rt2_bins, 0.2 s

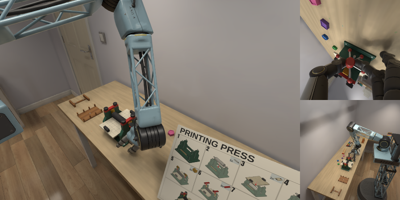R 533 -137 90, 42 63 -65, -88 11 -47, 21, tips 0 -23 175, 30 95 176, 0 21 177, -30 106 172. Base. Camera 148 -519 640, 66 50 -56, 58 -81 -3

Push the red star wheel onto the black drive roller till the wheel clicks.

0 128 130 128 128 128 128 245 128 128 128 128 128 128 128 128 128 128 128 128 128 128 128
